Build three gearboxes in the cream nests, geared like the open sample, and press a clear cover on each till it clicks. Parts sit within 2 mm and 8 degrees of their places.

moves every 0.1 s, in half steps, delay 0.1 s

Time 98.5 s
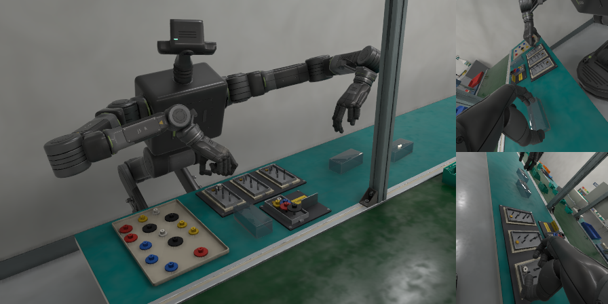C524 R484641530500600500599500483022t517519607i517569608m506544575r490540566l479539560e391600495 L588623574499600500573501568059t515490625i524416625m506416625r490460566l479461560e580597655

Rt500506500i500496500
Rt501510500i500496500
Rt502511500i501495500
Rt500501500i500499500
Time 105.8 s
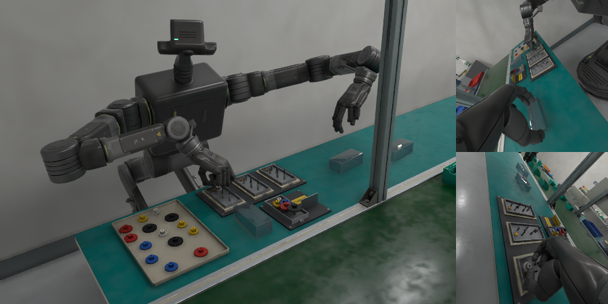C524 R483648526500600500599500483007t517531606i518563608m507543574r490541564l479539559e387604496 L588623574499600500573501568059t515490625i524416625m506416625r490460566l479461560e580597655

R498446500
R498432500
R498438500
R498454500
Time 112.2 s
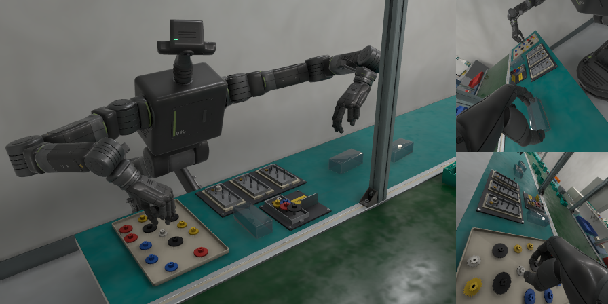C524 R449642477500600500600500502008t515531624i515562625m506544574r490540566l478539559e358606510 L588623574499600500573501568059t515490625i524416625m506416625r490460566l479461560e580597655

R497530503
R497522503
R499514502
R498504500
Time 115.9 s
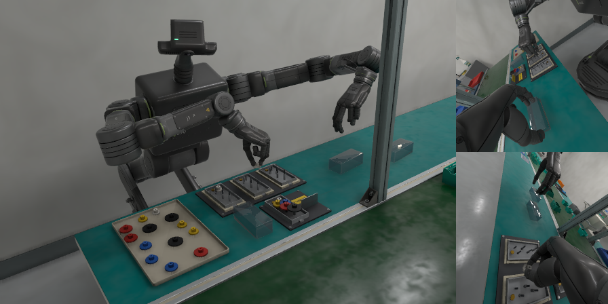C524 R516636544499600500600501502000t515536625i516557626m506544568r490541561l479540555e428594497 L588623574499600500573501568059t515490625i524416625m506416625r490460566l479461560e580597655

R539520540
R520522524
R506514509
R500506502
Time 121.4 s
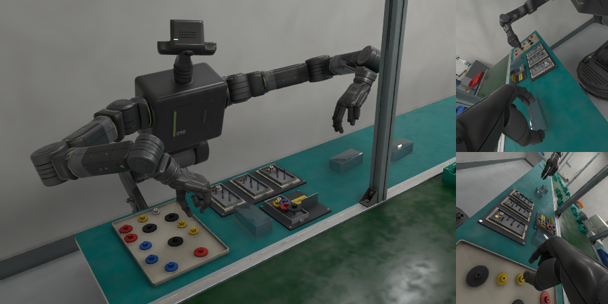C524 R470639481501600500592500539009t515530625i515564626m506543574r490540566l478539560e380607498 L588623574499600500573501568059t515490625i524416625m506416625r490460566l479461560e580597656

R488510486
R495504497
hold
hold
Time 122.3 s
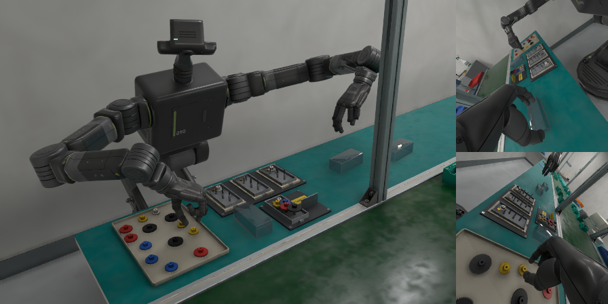C524 R468643478500600500592500539009t515530625i515564626m506543574r490540566l478539560e379608498 L588623574499600500573501568059t515490625i524416625m506416625r490460566l479461560e580597656

R498522500
R499512502
R499504502
hold
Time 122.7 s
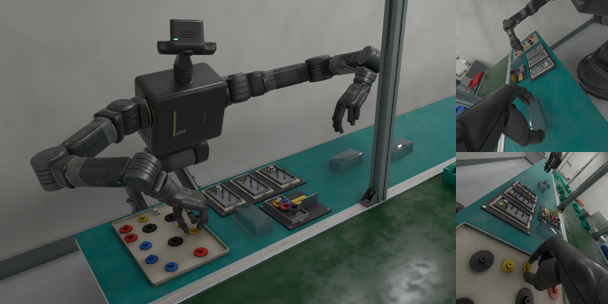C524 R468648478500600500592500539009t515530625i515564626m506543574r490540566l478539560e378610499 L588623574499600500573501568059t515490625i524416625m506416625r490460566l479461560e580597656

hold
Rt500504500i500496500
Rt500506500i501494500
hold
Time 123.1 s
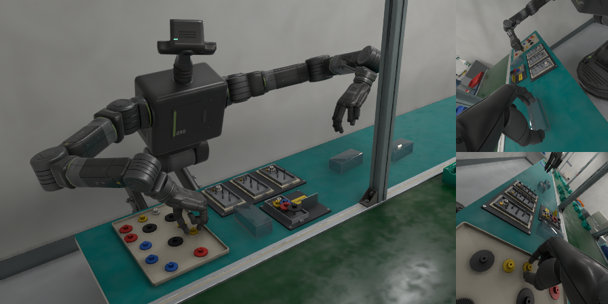C524 R468649478500600500592500539007t515531625i515563626m506543574r490540566l478539560e378611499 L588623574499600500573501568059t515490625i524416625m506416625r490460566l479461560e580597656

Rt500503499i500496499
R498498500t500507498i501492498m500500497r500500498l501501498
R498494500r500500497
R500486502m500500497l501500497
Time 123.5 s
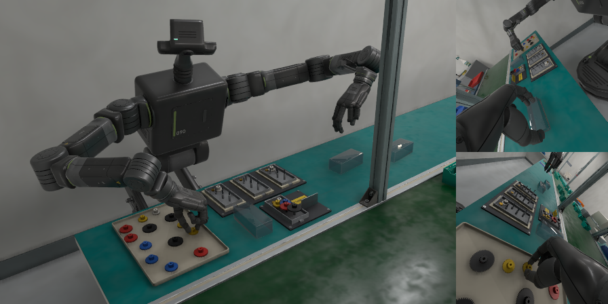C524 R468648478500600500592500539000t515535624i516558625m506544573r490540565l479539559e378611499 L588623574499600500573501568059t515490625i524416625m506416625r490460566l479461560e580597656

R507466511m500500497r500500497l500500497
R516448525m500500497r500500497
R534446545t501506499m500500497l500501498e522476490
R548454562e532476488
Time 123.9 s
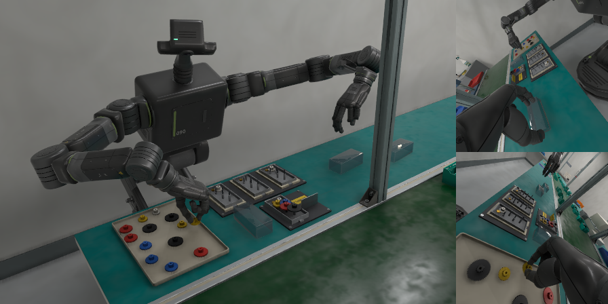C524 R471641481500600499592500539000t515536624i516557626m507544569r490540561l478539556e379609498 L588623574499600500573501568059t515490625i524416625m506416625r490460566l479461560e580597656

R559472574502498501500r500501499e540484486
R563486579e544490487
R566496585e550494488
R566496585e555492489
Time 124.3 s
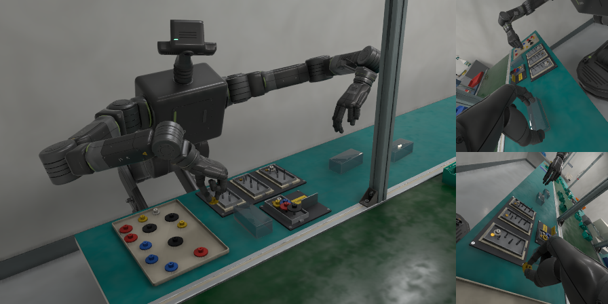C524 R483636497499600500592501540000t515536625i516558626m507544568r490541560l479540555e387605496 L588623574499600500573501568059t515490625i524416625m506416625r490460566l479461560e580597655

R564500583e557492488
R564500583500500498500
R564498583
R564494583
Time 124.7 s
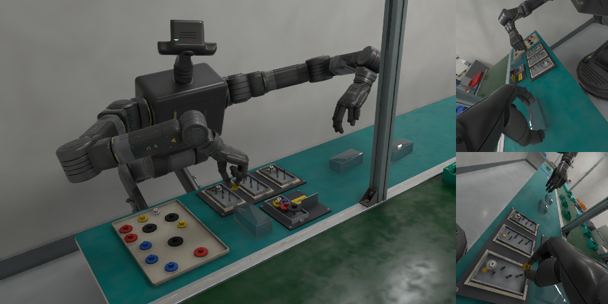C524 R497637515499600500592500540000t515536625i516558626m507544568r490541560l479540555e399603494 L588623574499600500573501568059t515490625i524416625m506416625r490460566l479461560e580597655

R566496585
R563498581e581484505
R563500581e585480510
R563498581
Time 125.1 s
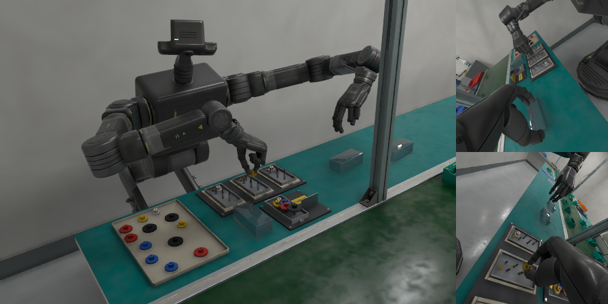C524 R511636532500600500592500540000t515536625i516558626m507544568r490541560l479540555e415600494 L588623574499600500573501568059t515490625i524416625m506416625r490460566l479461560e580597656

R557506574
R551510566
R534516545
R516516525
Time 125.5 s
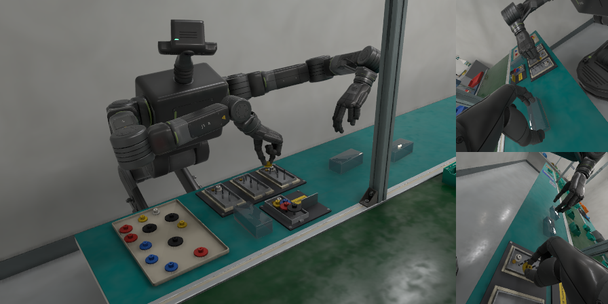C524 R523638547499600500592500540000t515536625i516558626m507544568r490541560l479540555e432598498 L588623574499600500573501568059t515490625i524416625m506416625r490460566l479461560e580597655

R504510509
hold
R498500500
hold
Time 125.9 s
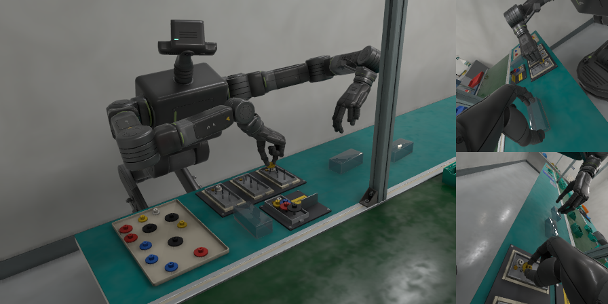C524 R524640549500600500592500540000t515536625i516558626m507544568r490541560l479540555e436599499 L588623574499600500573501568059t515490625i524416625m506416625r490460566l479461560e580597655

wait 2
R496498501
R494500501
R494506499
R496512499
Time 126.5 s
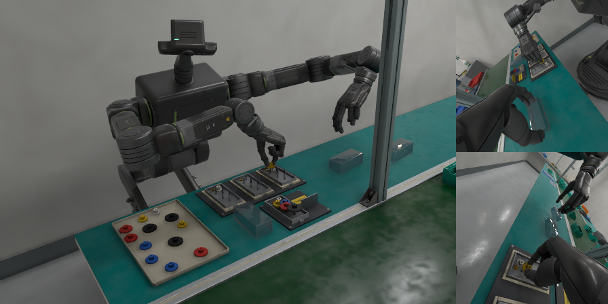C524 R524641549500600500592500540000t515536625i516558626m507544568r490541560l479540555e436599498 L588623574499600500573501568059t515490625i524416625m506416625r490460566l479461560e580597655

R498516500
R499516502t501504499i500496499e502504501
R496510501t500501500i500499500
Rt500499500i500501500
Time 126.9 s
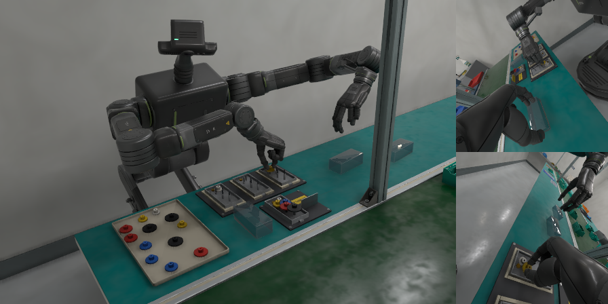C524 R524644549500600500592500540000t515536625i516558626m507544568r490541560l479540555e435601498 L588623574499600500573501568059t515490625i524416625m506416625r490460566l479461560e580597655

R498498500t500499500i500502500
Rt500498500i500502500
Rt500498500i500503500
Rt500494500i499505500m500500501r500500501l500500501
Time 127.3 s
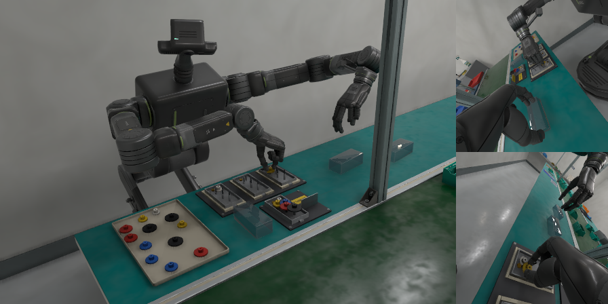C524 R524645549500600500592500540002t515534625i516559626m507544568r490541560l479540555e435601498 L588623574499600500573501568059t515490625i524416625m506416625r490460566l479461560e580597656

Rt500496500m500500502r500500502l500500502
Rr500500503
Rm500500502r500500503l500500502
Rm500500502l500500502
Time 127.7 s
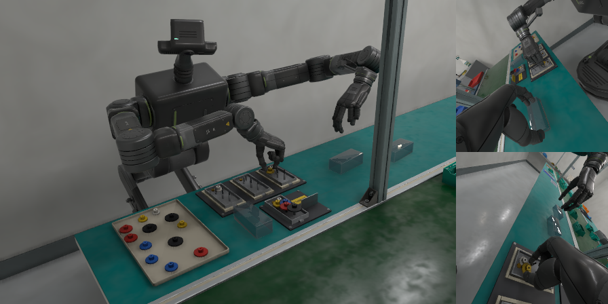C524 R524645549500600500592500540009t515530625i515564626m507544569r490541562l478540556e435601498 L588623574499600500573501568059t515490625i524416625m506416625r490460566l479461560e580597656

Rm500500502r500500502
Rm500500502r500500502
Rt500500499m500500502
R498496500m499500502l501499501
hold
R498492500m500500501
R498484500m500500501
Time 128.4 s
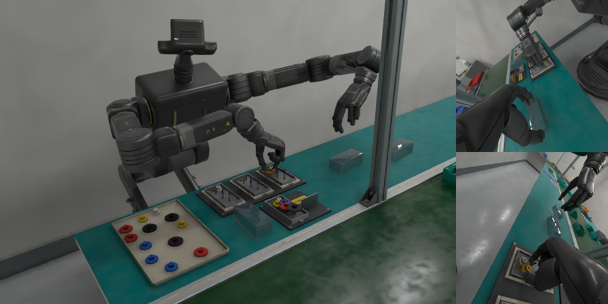C524 R524644549500600500592500540009t515530624i515564626m506543573r490541566l479539559e435601498 L588623574499600500573501568059t515490625i524416625m506416625r490460566l479461560e580597656

R494474499i500499499
R477468489500502500500
R454466478500504500500i500499500
R429476464500506500500
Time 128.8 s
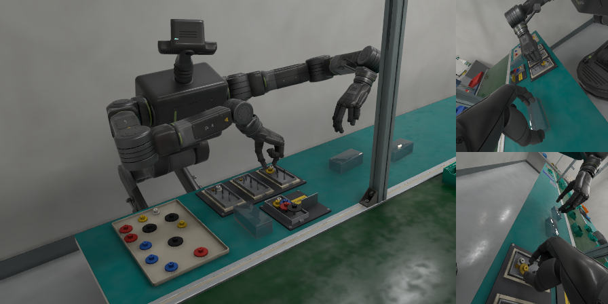C524 R523640548500600500592500539009t515530624i515563625m506543574r490541566l479539559e433599498 L588623574499600500573501568059t515490625i524416625m506416625r490460566l479461560e580597656

R410486454500506500500e405498480
R401496448500506500500e389502484
R401498450500508500500
R401498450500508500500
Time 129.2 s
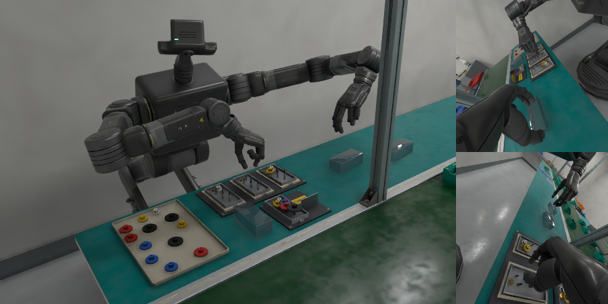C524 R506637539500600500594500535009t515530624i515563626m506543574r490541566l479539559e414598494 L588623574499600500573501568059t515490625i524416625m506416625r490460566l479461560e580597655

R401498450500506502500
R403498450500506502500
R403498450500508502500e389508527
R403498450500508502500e389506535
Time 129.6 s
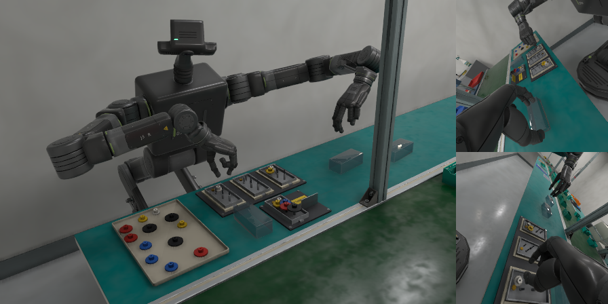C524 R486637528501600500595499530009t515530624i515563626m506543574r490541566l479539559e390601495 L588623574499600500573501568059t515490625i524416625m506416625r490460566l479461560e580597656

R401498450500508500500e392508545
R403500450500506500500e399510552
R403498448500506500500
R403498450500508502500
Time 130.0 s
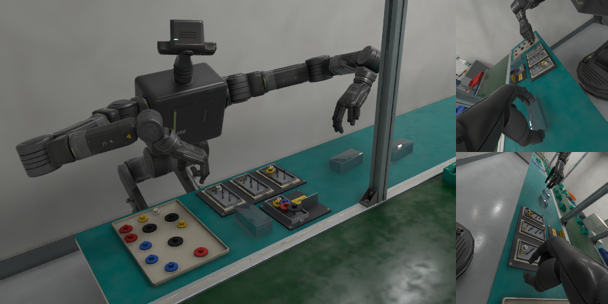C524 R466637517501600500597499525009t515530624i515563626m506543574r490541566l479539559e366603504 L588623574499600500573501568059t515490625i524416625m506416625r490460566l479461560e580597655

R406502451499508502500
R417508457
R427514462500502500500
R449514476
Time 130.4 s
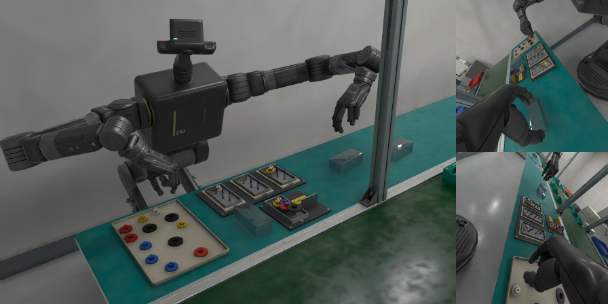C524 R447638507500600500598500520009t515530624i515563626m506543574r490541566l479539559e350604517 L588623574499600500573501568059t515490625i524416625m506416625r490460566l479461560e580597655

R469512485
R486508493
R496504499
hold
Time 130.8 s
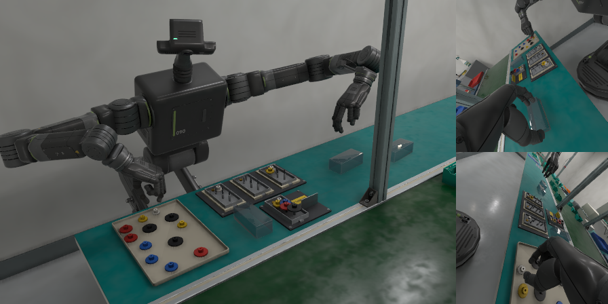C524 R439641502500600500598499520009t515530624i515563626m506543574r490541566l479539559e345605522 L588623574499600500573501568059t515490625i524416625m506416625r490460566l479461560e580597655

hold
hold
hold
R500508502
R503518503
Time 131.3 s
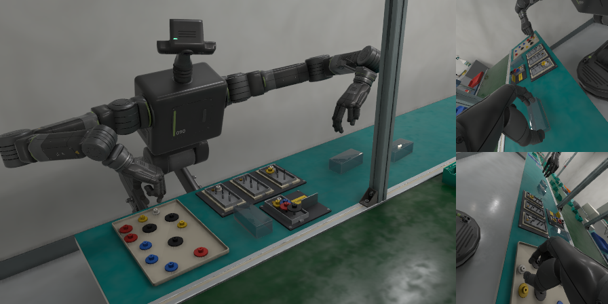C524 R439641502500600500598500520009t515530624i515563626m506543574r490541566l479539559e345605522 L588623574499600500573501568059t515490625i524416625m506416625r490460566l479461560e580597655

R503528503
R503532503500500502500
R500524502
R500514502
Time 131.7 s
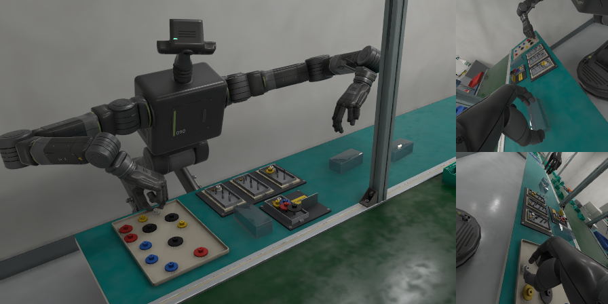C524 R440647503499600500598501520009t515530624i515563626m506543574r490541566l479539559e345605522 L588623574499600500573501568059t515490625i524416625m506416625r490460566l479461560e580597655

R498504500
hold
hold
Rt500502501i500496500
Rt500504501i500494500
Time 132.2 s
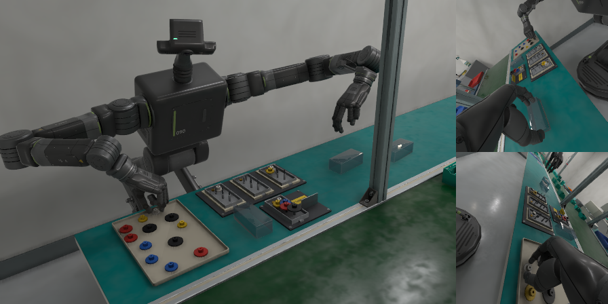C524 R440649503499600500598501520009t515530624i515563626m506543574r490541566l479539559e345606522 L588623574499600500573501568059t515490625i524416625m506416625r490460566l479461560e580597655

Rt500504500i501494500
Rt500506500i501494500
Rt500507499i500498499
Rt500502499i500497499
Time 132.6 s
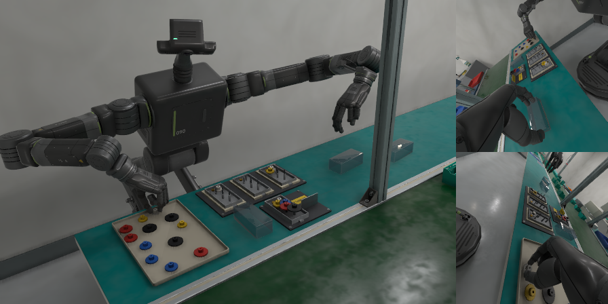C524 R440648503499600500598500520003t515533625i516558626m506543574r490541566l479539559e345606522 L588623574499600500573501568059t515490625i524416625m506416625r490460566l479461560e580597655

Rt501505498i501493498m500500498r500500499l500500499
Rm500500497r500500497l500500497
Rm500500497
R499492502t501505499m500500497r500500497
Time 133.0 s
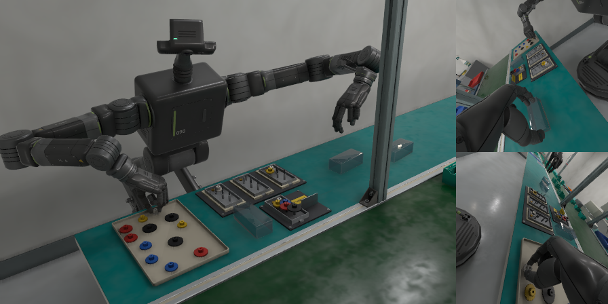C524 R440648503499600500598500520001t515534624i516556626m506544573r490541565l479539558e345606522 L588623574499600500573501568059t515490625i524416625m506416625r490460566l479461560e580597655

R501484504i501495498m500500497r500500497l500501498
R517474510498502500500m500500497
R536466520498504500500
R562470536500506500500
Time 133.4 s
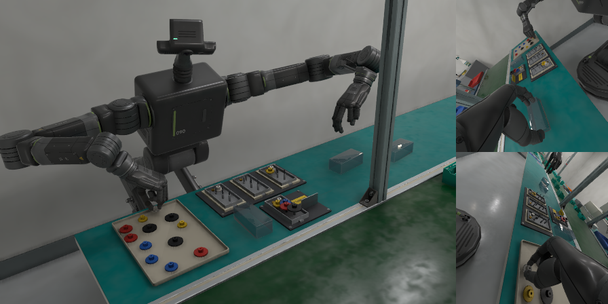C524 R441646504499600500598501519001t515534625i516556626m506544569r490541561l478540555e346605521 L588623574499600500573501568059t515490625i524416625m506416625r490460566l479461560e580597655

R584478547500506500500e559496440
R593476553500508498500m500500499r500501499l500500499e575486436
R595470553500508498500
R594470555500508498500
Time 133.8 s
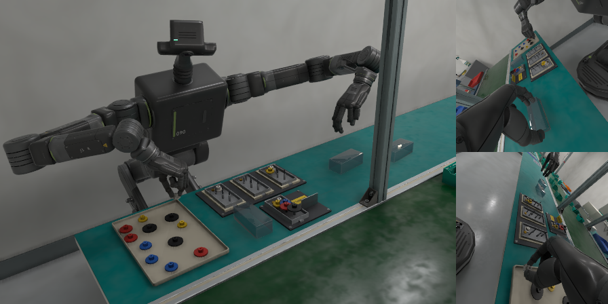C524 R457641512499600500599501515001t515534625i516556625m506544568r490541561l478540555e357604510 L588624574499600500573500568059t515490625i524416625m506416625r490460566l479461560e580597655

R594482555500508500500
R596488555500508500500e613478448
R598494556502508500500e621476458
R598496556500510498500e628478468
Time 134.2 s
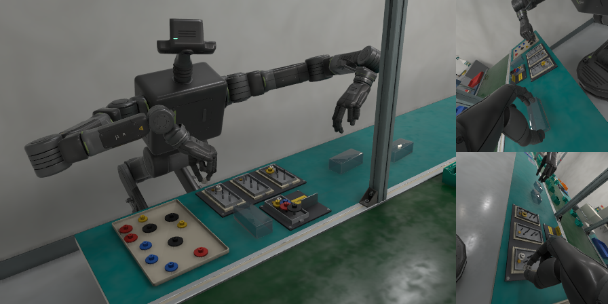C524 R477636524499600500600501509001t515534625i516556625m506544567r490541560l478540554e380600498 L588623574499600500573501568059t515490625i524416625m506416625r490460566l479461560e580597655

R594498555500508498500e625484480
R584508549500506498500e613490491
R575514543500506498500
R553520530
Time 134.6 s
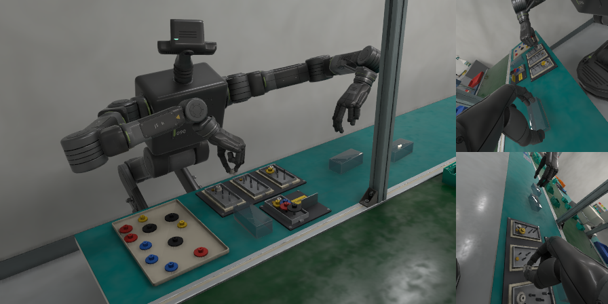C524 R497637536499600500600501504001t515534625i516556625m506544567r490541560l478540554e406596494 L588623574499600500573501568059t515490625i524416625m506416625r490460566l479461560e580597656

R527522516
R508514506
R500506502
hold
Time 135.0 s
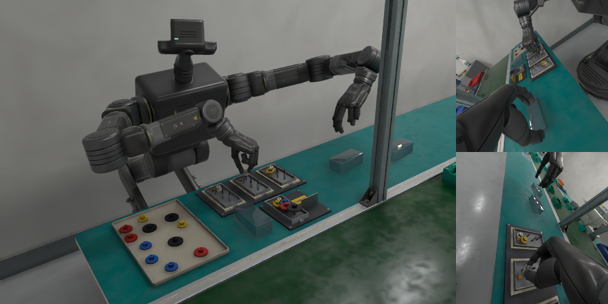C524 R505641540499600500600501502001t515534625i516556625m506544567r490541560l478540554e416598494 L588623574499600500573501568059t515490625i524416625m506416625r490460566l479461560e580597656

hold
hold
R496500501
R496502501
hold
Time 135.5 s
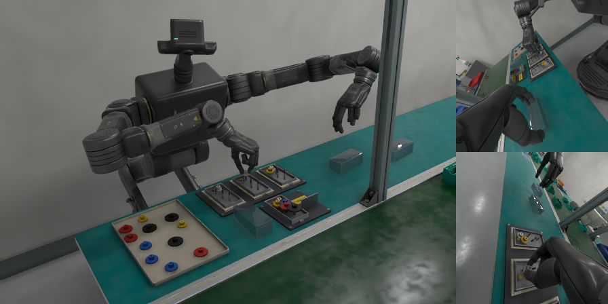C524 R505642540500600500600500502001t515534625i516556625m506544567r490541560l478540554e416598494 L588623574499600500573501568059t515490625i524416625m506416625r490460566l479461560e580597656

hold
hold
R499498502502500500500
R497500503
R497506503
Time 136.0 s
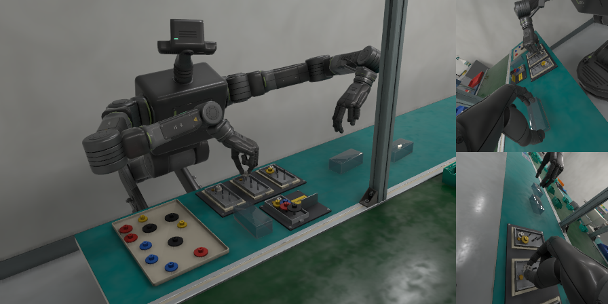C524 R505642540500600500600500502001t515534625i516556625m506544567r490541560l478540554e416598494 L588623574499600500573501568059t515490625i524416625m506416625r490460566l479461560e580597656

R496512501
R498516500
R498516500t501505499i500497499
R498510500t500502500i500499500
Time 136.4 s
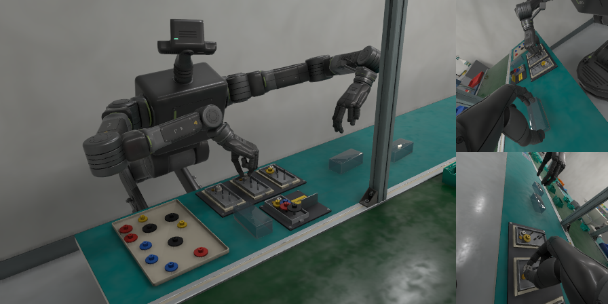C524 R505645540499600501600501502001t515534625i516556625m506544567r490541560l478540554e416600494 L588623574499600500573501568059t515490625i524416625m506416625r490460566l479461560e580597656

Rt500499500i500501500
Rt500498500i500501500
R498498500t500497500i500502500
Rt500497500i500502500
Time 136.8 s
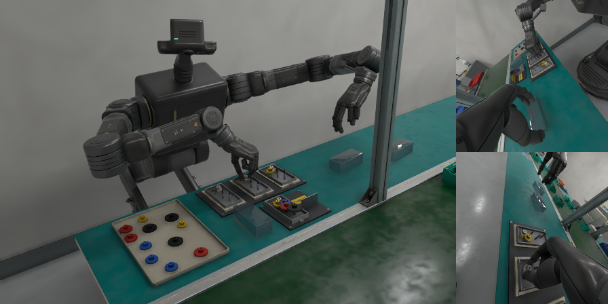C524 R505646540500600500600500502003t515533625i516557626m506544567r490541560l478540554e416601494 L588623574499600500573501568059t515490625i524416625m506416625r490460566l479461560e580597656

Rt500495500i499506500m500500501r500500501l500500501
Rm500499503r500499503l501499502
Rm500500505r500498503l501498503
Rt500501500m500500505r500498503
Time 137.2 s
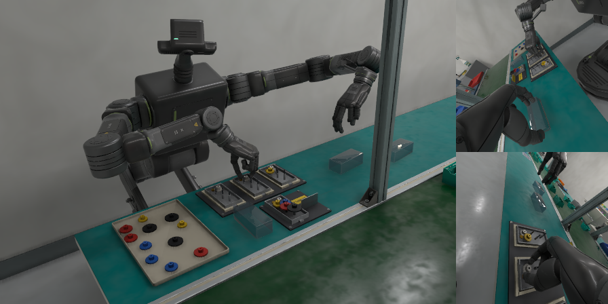C524 R505646540500600500600500502009t515528625i516561625m506543569r490541562l479540555e416601494 L588623574499600500573501568059t515490625i524416625m506416625r490460566l479461560e580597656

Ri499503500m500500502r500500502l500500502
Rm500500502r500500502l500500502
R496496501t500501500
Ri499503501r500500502l500500502
R496492501
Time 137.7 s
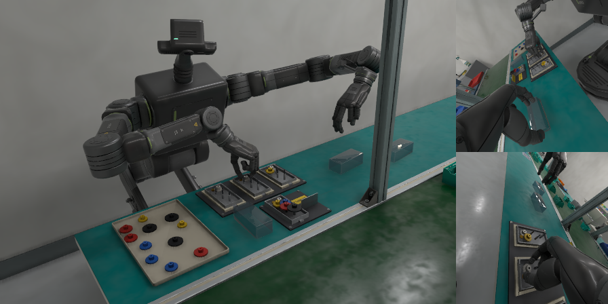C524 R505646540500600500600500502008t515530625i515562625m506543574r491540565l479538558e416601494 L588623574499600500573501568059t515490625i524416625m506416625r490460566l479461560e580597656

R496484501i500501500
R496474499
R489464490500498498500
R478460477500494498500
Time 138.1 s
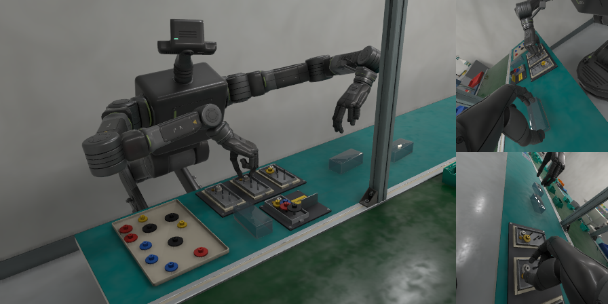C524 R504643540500600500600500502009t515530625i515564625m506543574r490540566l479539560e415600494 L588623574499600500573501568059t515490625i524416625m506416625r490460566l479461560e580597656

R457470453500490500500
R440484432500484500500e405506501
R429494421500482500500e397514507
R426496417500480500500e402518514
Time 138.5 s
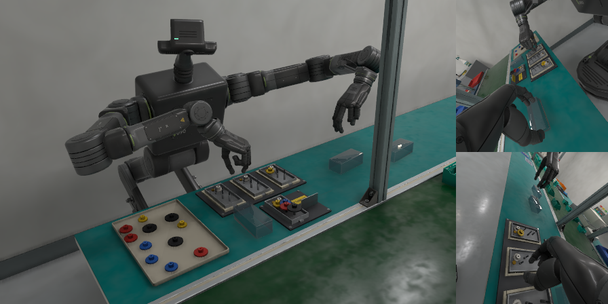C524 R497637531500600500600500509009t515530625i515564625m506543574r490540566l479539560e402599494 L588623574499600500573501568059t515490625i524416625m506416625r490460566l479461560e580597655

R429498421500480500500
R429498421500480500500
R429498419500482502500
R429498419500482502500
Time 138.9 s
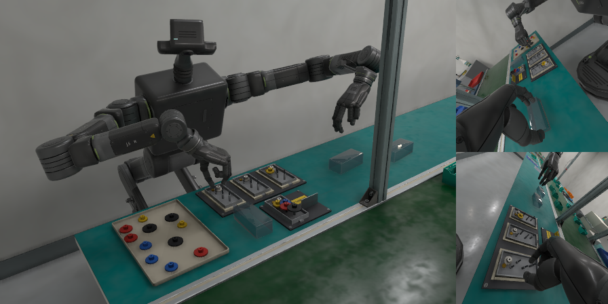C524 R482637514500600501597499523009t515530625i515564625m506543574r490540566l479539560e383603497 L588623574499600500573501568059t515490625i524416625m506416625r490460566l479461560e580597656

R429500421500480500500
R431502422498482500500e465508515
R438508431498486500500e472502513
R449512443498492500500
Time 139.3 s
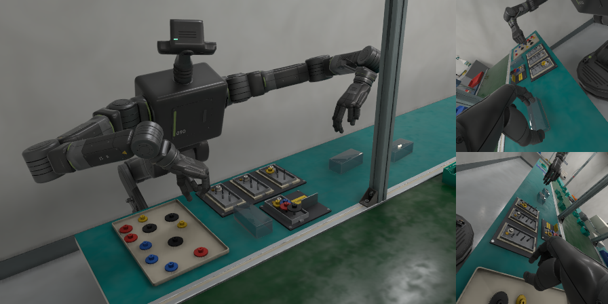C524 R468637496500600501593500535009t515530625i515564625m506543574r490540566l479539560e373606501 L588623574499600500573501568059t515490625i524416625m506416625r490460566l479461560e580597655

R463514460500496500500
R478514477
R489510488
hold
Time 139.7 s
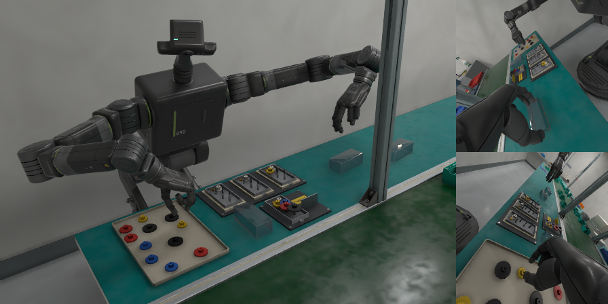C524 R460640487500600501592499539009t515530625i515564625m506543574r490540566l479539560e369607503 L588623574499600500573501568059t515490625i524416625m506416625r490460566l479461560e580597655

hold
hold
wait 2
R500498502
hold
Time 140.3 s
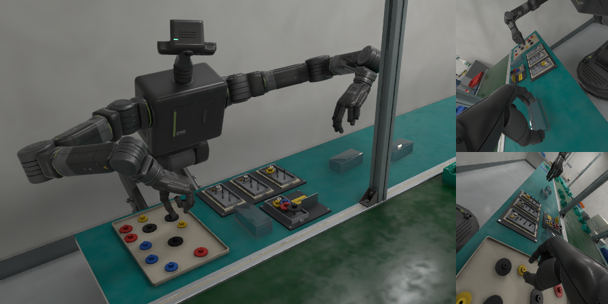C524 R460641486500600501592500539009t515530625i515564625m506543574r490540566l479539560e369607503 L588623574499600500573501568059t515490625i524416625m506416625r490460566l479461560e580597655

hold
hold
R500508500
R500520500498500500500
R500530502
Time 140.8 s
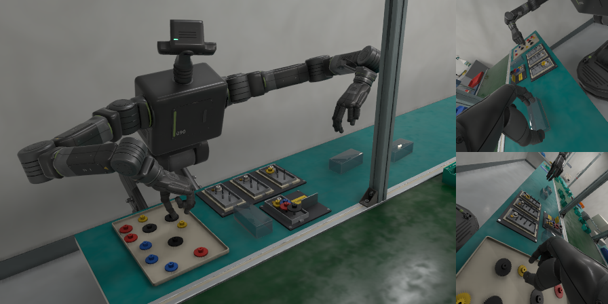C524 R460642486500600501592500539009t515530625i515564625m506543574r490540566l479539560e369607503 L588623574499600500573501568059t515490625i524416625m506416625r490460566l479461560e580597655

R500530502
R500522500
R500514500
hold
